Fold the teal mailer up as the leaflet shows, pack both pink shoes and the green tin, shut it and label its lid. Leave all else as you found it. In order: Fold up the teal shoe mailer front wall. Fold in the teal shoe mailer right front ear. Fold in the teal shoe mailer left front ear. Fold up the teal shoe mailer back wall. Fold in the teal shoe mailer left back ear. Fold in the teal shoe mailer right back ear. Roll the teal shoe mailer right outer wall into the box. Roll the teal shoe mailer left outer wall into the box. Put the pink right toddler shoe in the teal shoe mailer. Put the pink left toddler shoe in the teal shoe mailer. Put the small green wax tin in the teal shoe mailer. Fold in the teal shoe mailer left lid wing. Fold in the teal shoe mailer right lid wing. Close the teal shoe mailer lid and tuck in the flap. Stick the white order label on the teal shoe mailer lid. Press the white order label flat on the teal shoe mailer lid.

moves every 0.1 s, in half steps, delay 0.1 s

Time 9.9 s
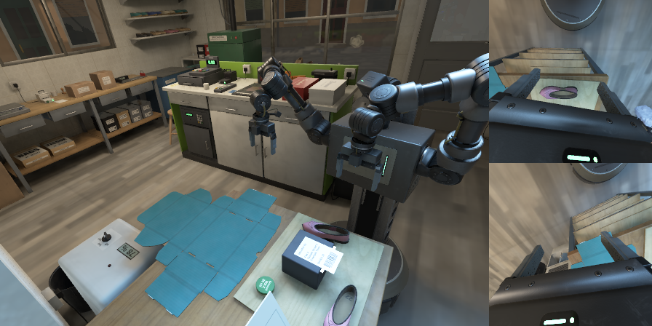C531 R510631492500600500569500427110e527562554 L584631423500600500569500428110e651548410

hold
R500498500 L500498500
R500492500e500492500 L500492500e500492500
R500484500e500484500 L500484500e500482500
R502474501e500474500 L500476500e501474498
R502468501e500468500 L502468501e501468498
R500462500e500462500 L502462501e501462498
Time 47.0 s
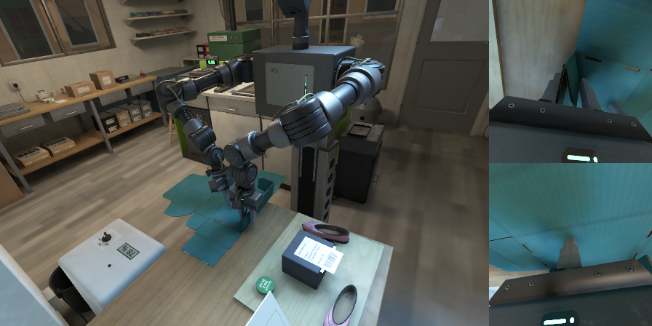C531 R473669448523593472556511582000e419568501 L490666421500600500415500553037e532561393

hold
L501500502
L507492514
L514486529
L522480541
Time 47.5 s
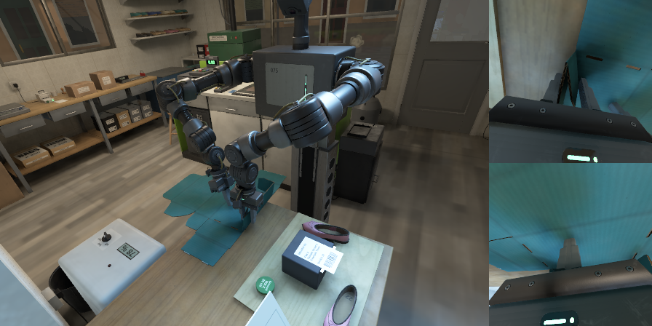C531 R473669448523593472556511582000e419568501 L491665422500600500415500553034e533561393

L524478544499500498503
L525480534
L522488519
L512494507
L504498502
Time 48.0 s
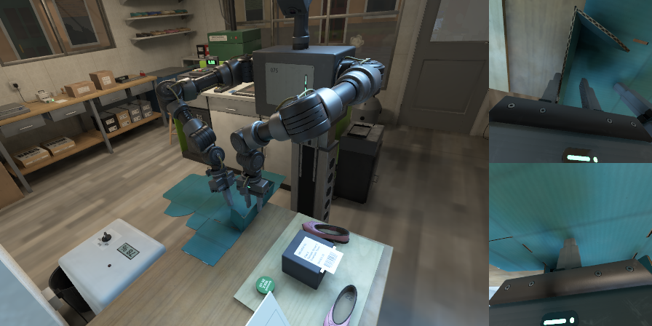C531 R473669448523593472556511582000e419568501 L498660431500600500415500553037e532558393

hold
L499502498500500500463
hold
hold
hold
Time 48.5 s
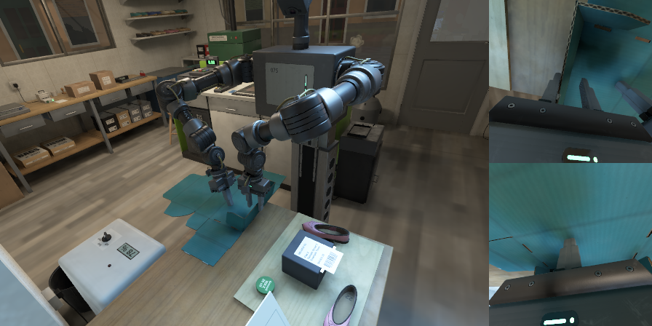C531 R473669448523593472556511582000e419568501 L498660431500600500415500553032e532558393

hold
hold
L500500500
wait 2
R498490501
R489474498
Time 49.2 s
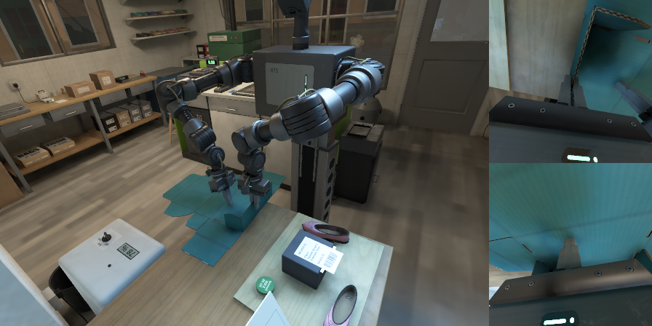C531 R473669448523593472556511582000e419567501 L498660431500600500415500553003e532558393

R457470485501498497500e487466516
R425478477500498493500e481474529
R405488472497498492500e480486535
R398496472497498492500e484498527
R396500470498496489500e492498517
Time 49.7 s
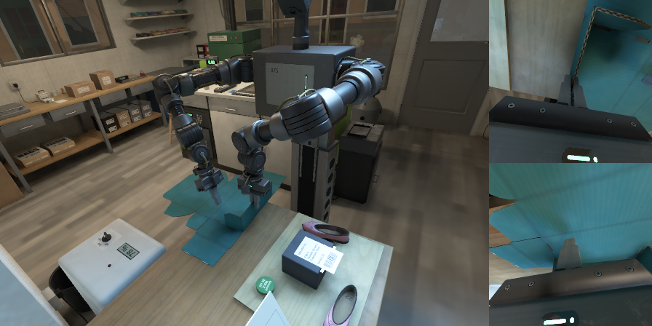C531 R456663443527592472555509583000e415562508 L498660431500600500415500553003e532558393

R398500469498496489500
R399498471497498492500
R405504472498498494500
R428524471498498494500
R462544472
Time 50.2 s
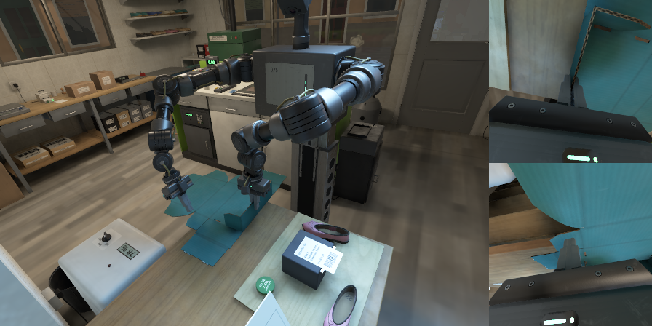C531 R429664435536589472553505585000e417566505 L498660431500600500415500553003e532558393

R495556477499500498500
R512556482
R517548486
R517532489
R510506493502502503500
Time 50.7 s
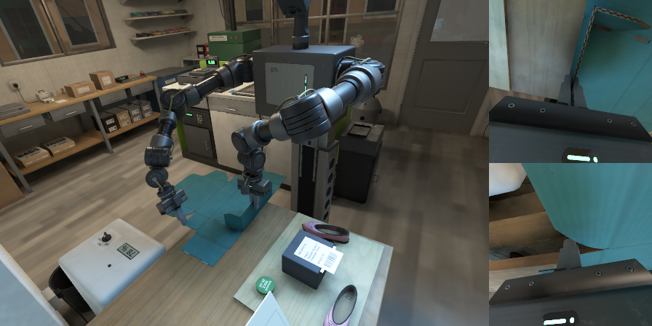C531 R428676430538588471553505585000e422576499 L497660431500600500415500553003e532558393

R506480498503502505500
R506462498508500504500
R511454498513500506500
R521456496516500506500
R532460498516500506500
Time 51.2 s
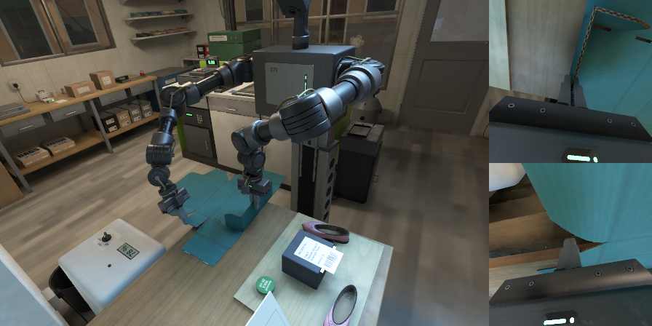C531 R431670429533592477554501584000e423569495 L498660431501600499415501553003e532558393

R540464510513498508500
R540468524508498509500
R539474534504498507500
R537476538503500505500
R533480538502500506500 L494500502
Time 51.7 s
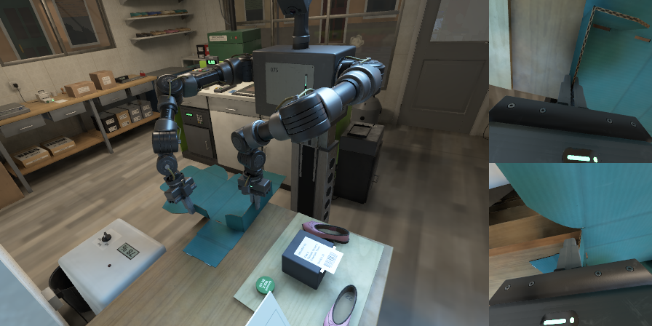C531 R438661434526595485553499585000e420559498 L498660431501600499415502553003e532558394

R534486540
R536500543
R528514542500500500500
R520526535
R515530523
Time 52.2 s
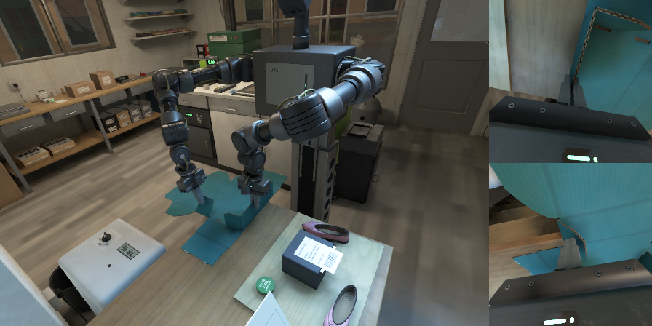C531 R446660444523596485553501585000e417558504 L498660431500600500416500554003e532558393

R510528515
R508524512
R504514507
R503504505
R508496516
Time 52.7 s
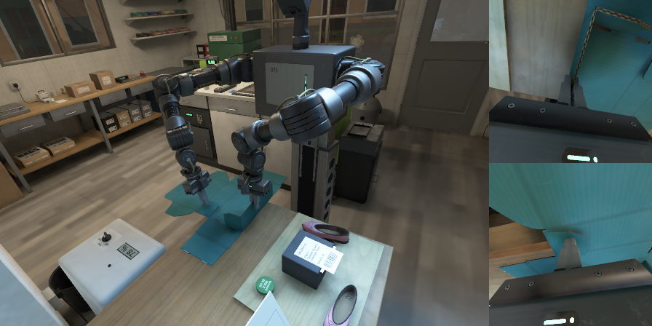C531 R448667448523596485553500585000e416562506 L497660431500600500416500554003e532558393

R514492532 L498500497
R506486553497492495500 L493500486500494500500
R491484566493484490500 L483500471500490500500
R463486556491478487500 L472500454500484500500
R440490537489472483500 L466500441500482500500e506494494
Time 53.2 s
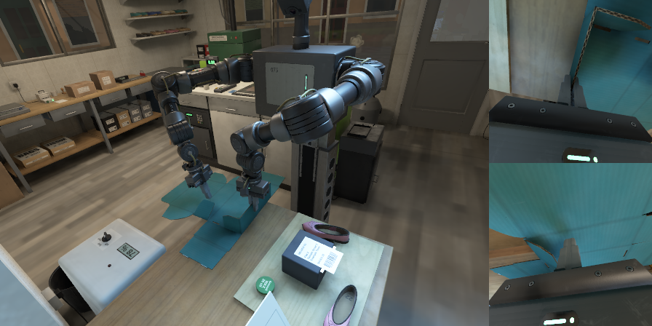C531 R448664460529594484546501589000e410561520 L495660427500600500413500550003e534558392

R429494527487472484500e481510555 L463502433500480500500
R434500524488474486500 L465500432500480500500
R457512519493482490500 L465500437500480500500
R478518510496490493500 L465500437500480500500
R492516503 L473502448500484500500
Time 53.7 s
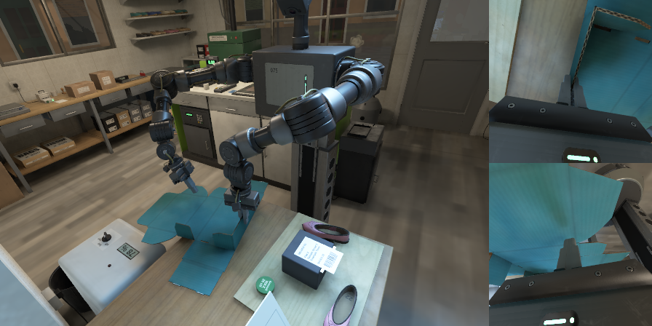C531 R433664467543589483527505596000e407563528 L485660409500600500406500533003e534558392

L481500464500488500500
L491500482
hold
L500500500
L500500500
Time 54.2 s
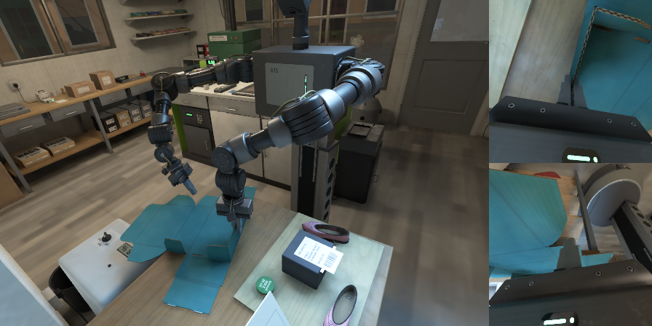C531 R432666467544588483526505596000e407564528 L481660403500600500404500526003e533559392

R503502501
R511516498
R520532494
R526544492
R528550491
R523544492
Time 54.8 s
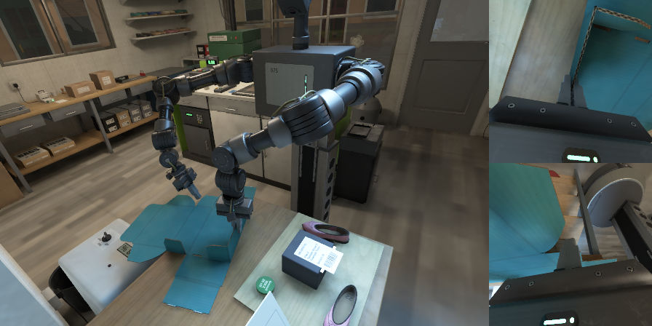C531 R437673466544588483526505596000e408568526 L481660403500600500404500526003e533559392

R517532493
R509506496499502503500
R508480497501502504500
R506460494503500508500
R510454493503500512500
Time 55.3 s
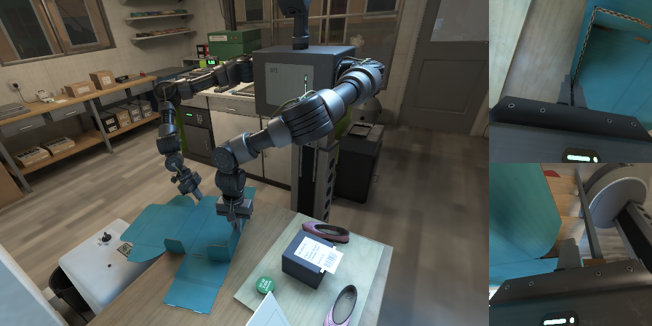C531 R440674464541590484527505596000e409571523 L482660403500600500404500527003e533559393

R516454485503500512500e500458486
R522458478503500512500e505462471
R516462466503500512500e510466457
R506466455505500511500
R500470450506500508500
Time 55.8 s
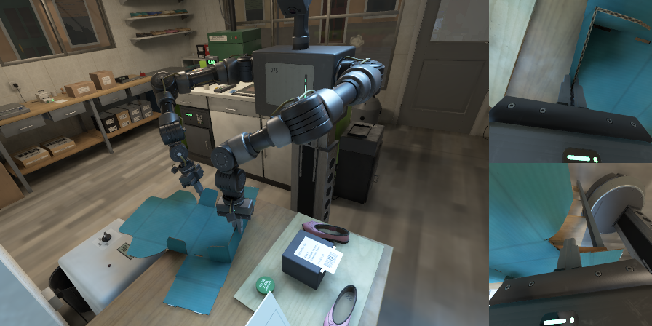C531 R443663458530595487527505596000e411561516 L482660402501600499404501527003e533559393

R496474450507500507500
R494480451508500504500
R493486449507500503500
R491500446
R488514453
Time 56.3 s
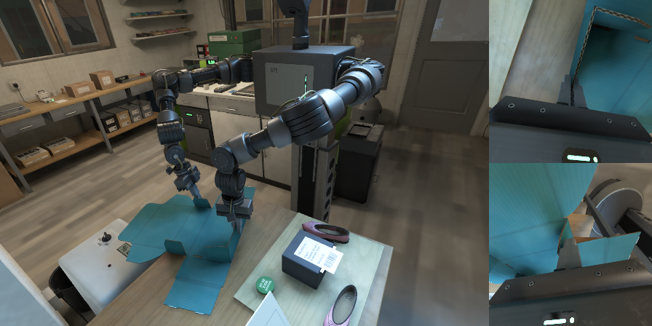C531 R441659446526596493527500596000e416557505 L481660403500600500403500525003e533559393

R490524463
R491528472
R495528482
R497524488
R498514494500500500500
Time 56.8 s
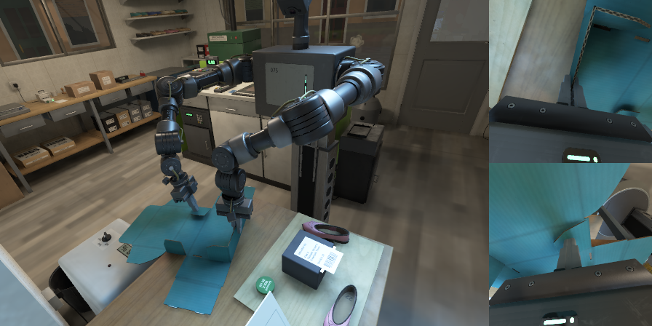C531 R439666438527596493527500596000e422564496 L481660403500600500403500526003e533559392

R497504499
R486496504
R472490511
R459484522
R457482533499500498500
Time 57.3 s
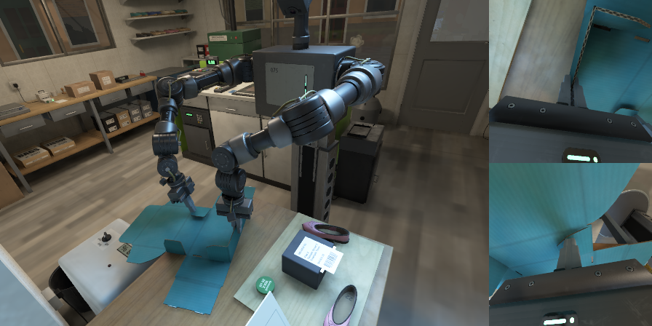C531 R433665440527596493527500596000e421563498 L481660403499600500403499526003e533559392

R473484546498500494500
R496486555498500489500e468484557
R506490549497500492500
R507492536498500494500
R505496518
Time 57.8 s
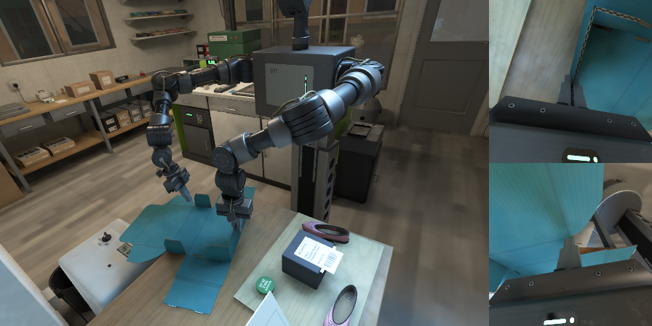C531 R431662452532594491527500596000e413560511 L481660403500600500403500526003e533559392

hold
R500500500
hold
hold
R514494496502500503500
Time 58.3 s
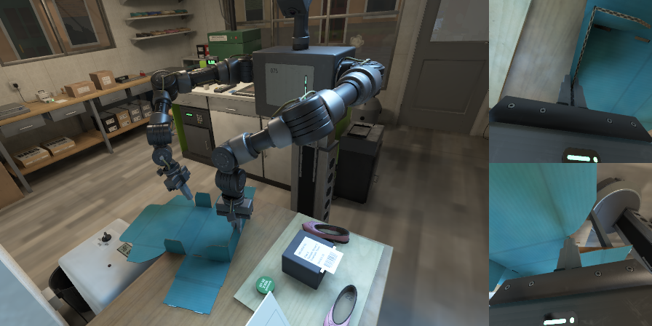C531 R431661453533594491527500596000e413559511 L481660403500600500403500526003e533559392

R528488491504504509500
R531478489508508519500
R532468491509512525500
R536464489510514529500
R540466488512516533500
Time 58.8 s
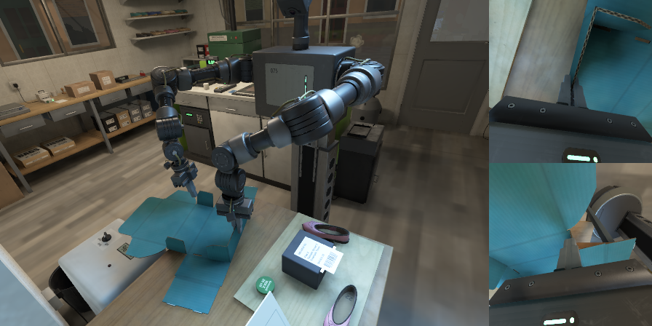C531 R438655451514599496535499594000e416553505 L482660403501600500404501528003e533559393

R544472487512518533500
R551476486509518532500
R551484486506516532500e564478422
R552490485506516532500e576484416
R552498488506518532500
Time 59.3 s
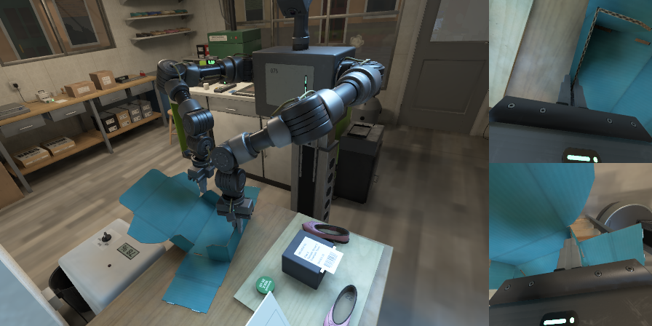C531 R449649448483598504549505587000e432546485 L482660403501600500404501528003e533559393

R550506489504518528500
R542514491502516525500e581508434
R534520494502514521500e580506443
R526520495501510516500e563510458
R519516497500508512500
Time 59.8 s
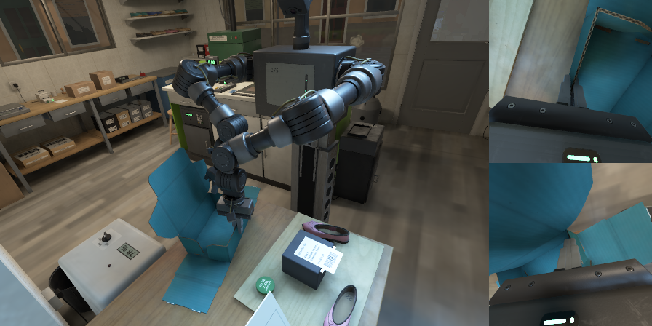C531 R459650445462592510558516580000e452546469 L482660403501600500404501528003e533559393

R511512498502506506500
R503510501501502502500
hold
hold
hold
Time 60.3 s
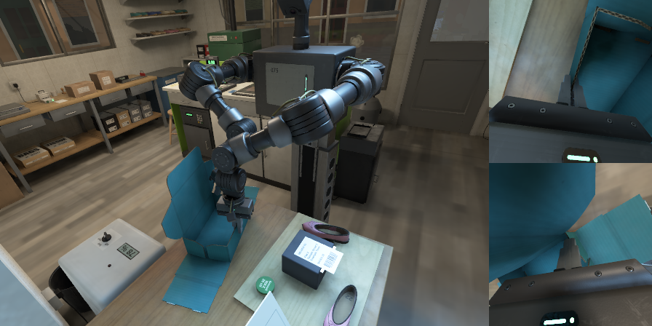C531 R461651445459591511559518579000e456547467 L482660403501600500404500528003e533559393

L496500501498496501540
L496500501498496501540
L496500501501496502540
L497500499501498502527
hold
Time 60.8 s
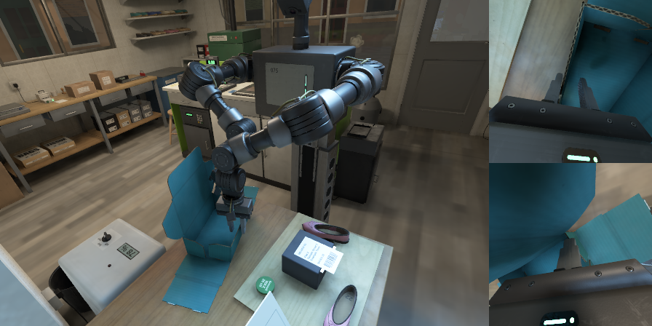C531 R461651445459591511559518579000e456547467 L481660403500600500404500527044e533559393

hold
L502492499500500500512
L506474498499502498500
L511452495499504498500
L512434492500504500500
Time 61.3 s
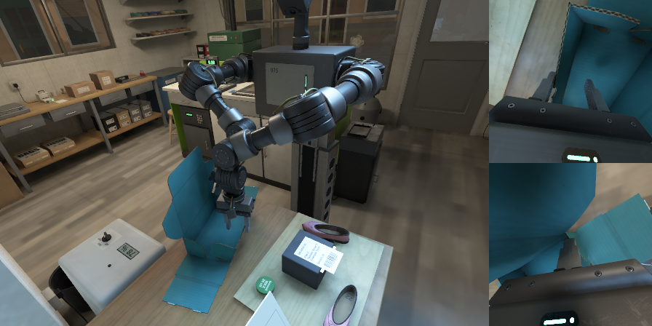C531 R461651445459591511559517579000e456547467 L483654402500600499404500528056e535555391

L497436478497504502500e508448497
L466456455486504504500
L438476438477502505500
L423490431476500507500
L427496436476500507500
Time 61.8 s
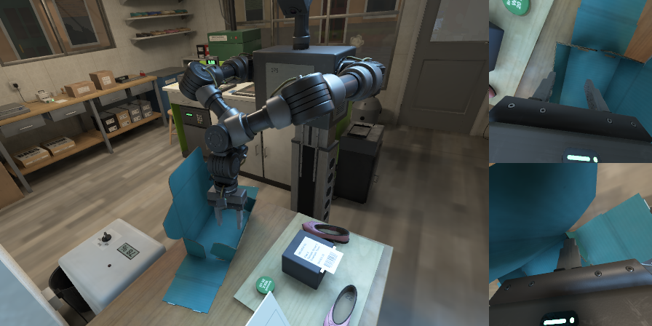C531 R461651445459591511559518579000e456547467 L472644390496599486405500530056e530548396

L446500451482500505500
L466502470489500505500
L484502487
L495500496
hold
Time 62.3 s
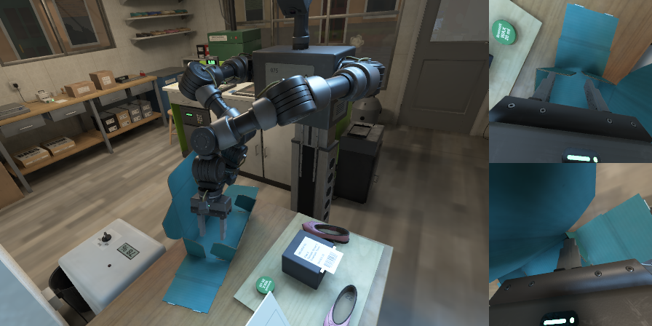C531 R461651445459591511559517579000e456547467 L465644383493597478405500530056e525550401

hold
L500514500
L502526499
L497530499
L489528502499498498500
L478522507
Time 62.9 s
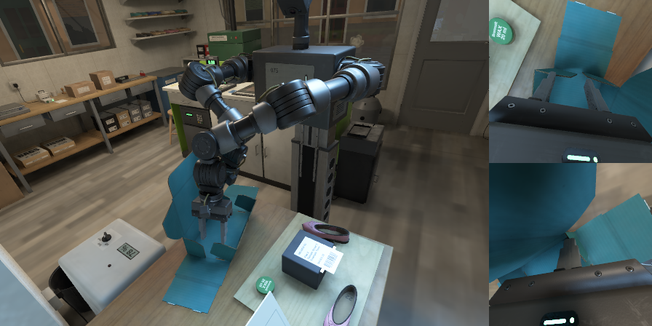C531 R461651445459591511559517579000e456547467 L464648383493597477405500530056e523554403

L473518510500500500500
L475520509
L479522504
L483522504
L488522503
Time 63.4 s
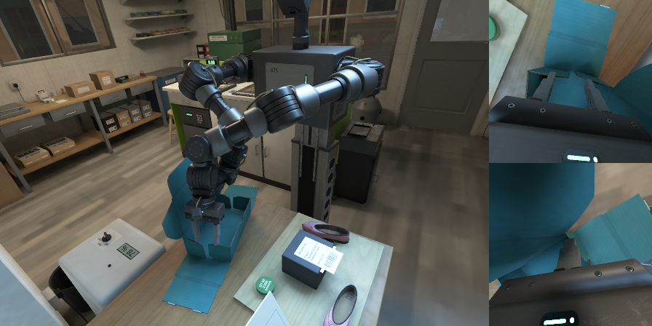C531 R461651445459591511559518579000e456547467 L458651385493597476404500530055e517559411

L494518502
hold
hold
R507492503
R514482510499498496500e504470502
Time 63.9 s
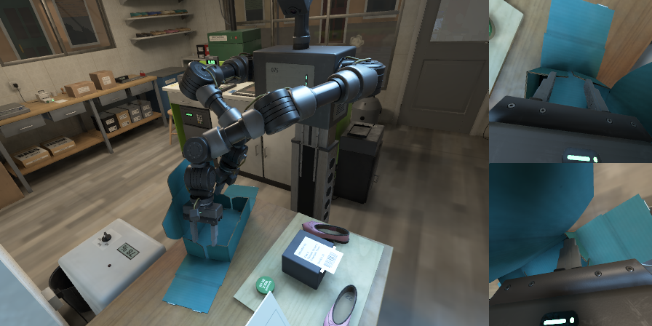C531 R461650446459590511559518579000e456547467 L457652385493597476404500529054e517560412

R525490531496492491500
R538508554493484483500
R543524565490480478500
R543532570490478473500
R545534571490478473500
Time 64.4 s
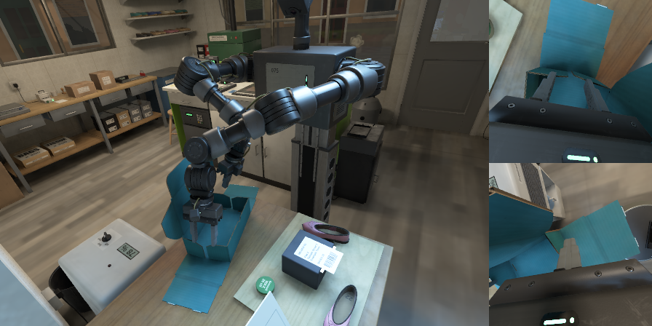C531 R470651458470595500551516584000e446546472 L456652385492597476404500529055e517560411

R546534570490478473500e453538531
R546534570488478474500
R546534570489478476500
R543536570489478476500
R541538562486480478500
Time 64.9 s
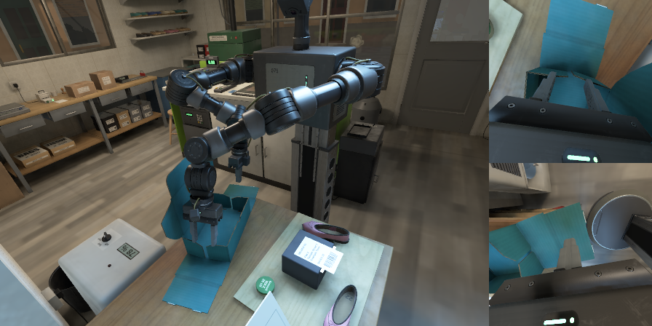C531 R483660477494599486536515592000e434561482 L456652385492597476404499529055e517560411

R528542535478486488500
R514546507473492499500e479600548
R507544488474496505500
R500540481480498506500
R495536482488500503500
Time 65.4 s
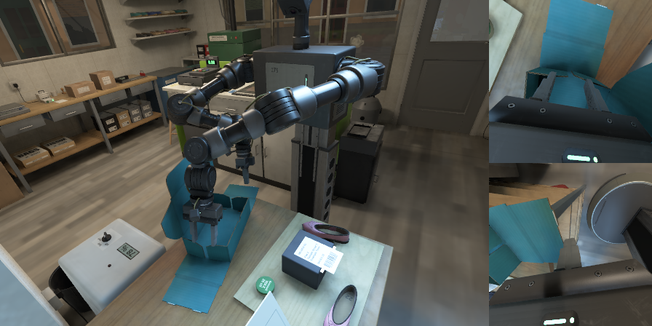C531 R489671483502594466527532590000e428584494 L456652385492597476404499529055e517560411

R495528484
R496502486
R497472488
R497452485504500502500
R493444478507502503510
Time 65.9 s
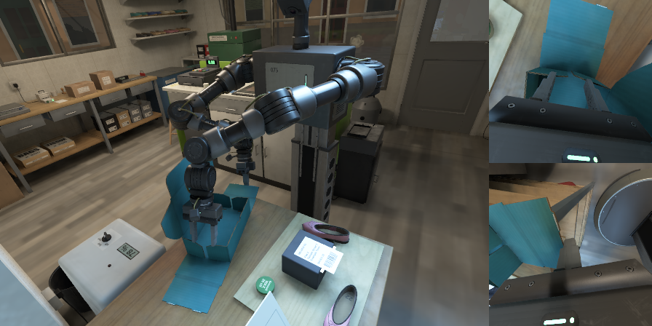C531 R489673480501593462527536589000e427586496 L456652385492597476404499529055e517560411

R487438470509504506500
R482434466514504510539
R475436459518506520500
R472438454519510526540
R466446445514512532532
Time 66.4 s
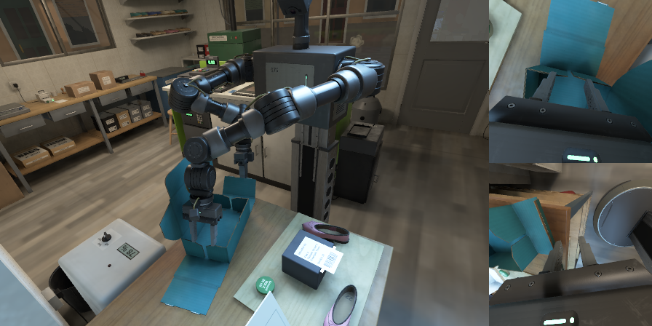C531 R485654472489596474528528592045e445552473 L456652385492597476404499529055e517560411

R462460439509510535534
R461478430504510531500
R464494428502508525507e548482478
R470504436499506517500
R480510451497504509500
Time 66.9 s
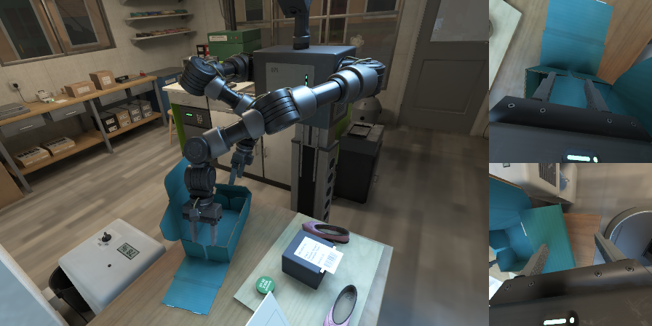C531 R478647458464592481528530591088e458543466 L456652385492597476404499529055e517560412

R488508474
R494504492498500501500
R496502498
hold
R496504498
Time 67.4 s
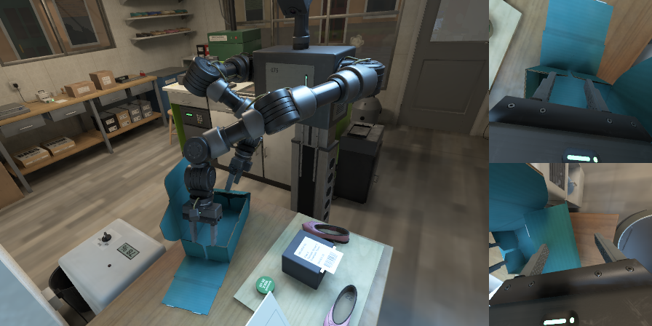C531 R475648451460589480528533590088e460544465 L456652385492597476404499529055e517560412

R492510491497500502500
R488514482491498504492
R484516472491498504500
R482514469492498503474
R484512468
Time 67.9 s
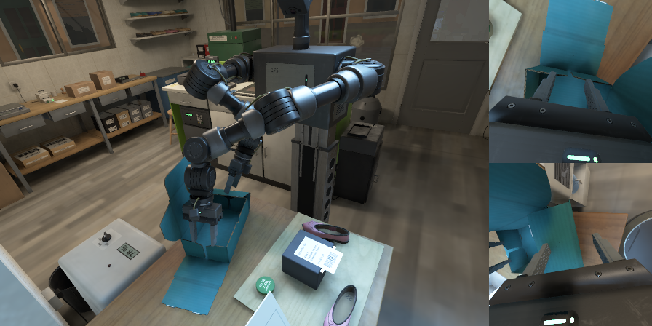C531 R473651447458587474525539589073e460547465 L456652385492597476404499529055e517560412

R488506467500500500485
R491502468503502501500
R491500468504500499493
R490500471506500498500
R491500475506500498500
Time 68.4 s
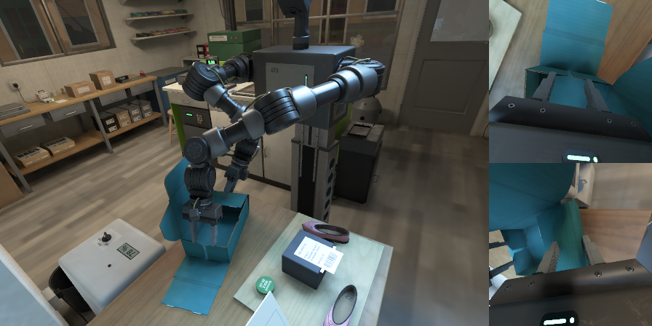C531 R470651440458587474525538589045e459547465 L456652385492597476404499529055e517560412

R495502484
hold
hold
R499506498506500498500
R497510499512500497497
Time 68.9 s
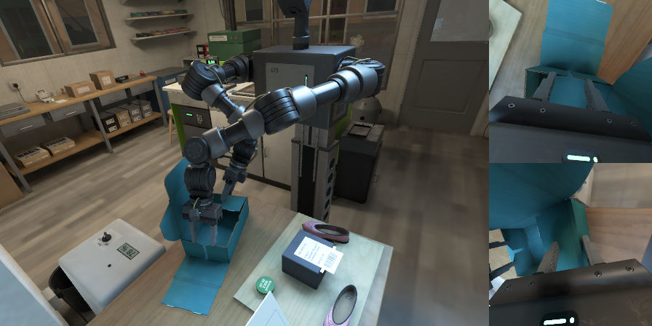C531 R470651437458588477526536590045e458547466 L456652385492597476404499529055e517560412

R497516499518500495500
R497524499526500495493
R498532501529500493500
R498540501529500493496
R498544501524500493500
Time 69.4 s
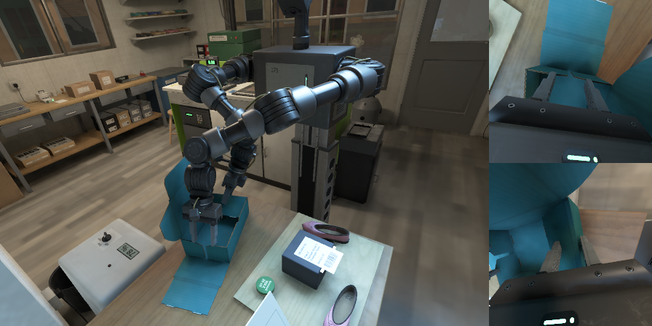C531 R470656438462593496527515595035e459552465 L456652385492597476404499529055e517560412

R498546501518500495497
R498542504512500497500
R499536503511500498500
R501522504
R501508504502500499469
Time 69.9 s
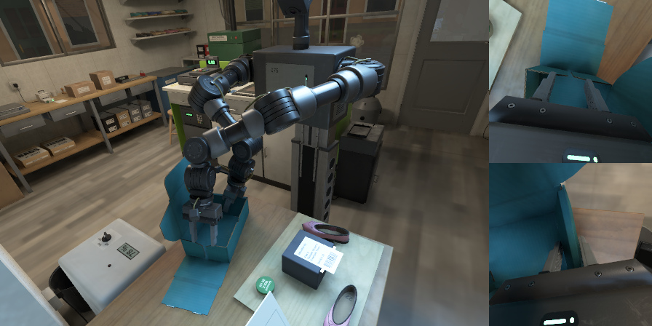C531 R470665439465593509527501596032e462559463 L456652385492597476404499529055e517560411

R500504507
R500502507
R500502507
R499502503
R500500500
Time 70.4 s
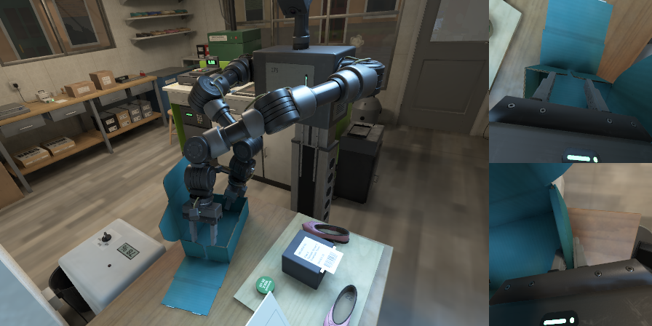C531 R470665440466593509527501596009e461559464 L456652385492597476404499529055e517560412

R499498503
hold
hold
hold
R501504502500500500508
R501510502
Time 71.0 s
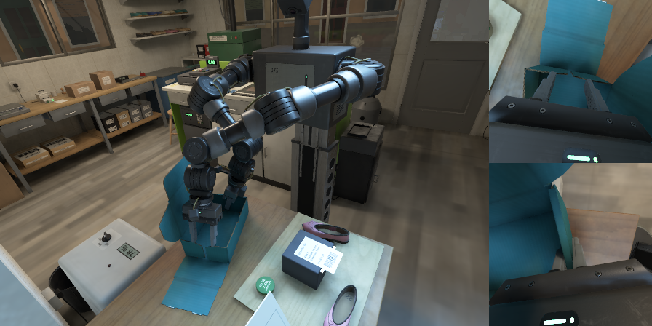C531 R470665441466593510527500596009e461559464 L456652385492597476404499529055e517560411

R501514502
R501518502
R501522502500500500508
R499524503
R499522503
